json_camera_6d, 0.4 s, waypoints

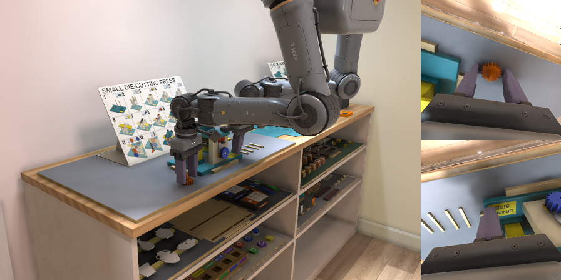R 89 34 1327, -14 91 39, -63 22 -74, 0. L -69 106 1122, -1 95 30, -51 25 -82, 49. Base. Camera 1307, 0 -96 -30
{"right": {"position": [0.089, 0.034, 1.327], "rotation": [0.761, 0.353, -0.544, -0.633, 0.223, -0.741], "gripper": 0.000}, "left": {"position": [-0.069, 0.106, 1.122], "rotation": [0.858, 0.160, -0.488, -0.513, 0.254, -0.820], "gripper": 0.049}, "base": [0.000, 0.000, 0.000]}

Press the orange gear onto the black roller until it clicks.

{"right": {"position": [0.093, 0.047, 1.328], "rotation": [0.763, 0.349, -0.544, -0.632, 0.226, -0.741], "gripper": 0.000}, "left": {"position": [-0.068, 0.116, 1.123], "rotation": [0.858, 0.156, -0.489, -0.513, 0.247, -0.822], "gripper": 0.011}, "base": [0.000, 0.000, 0.000]}
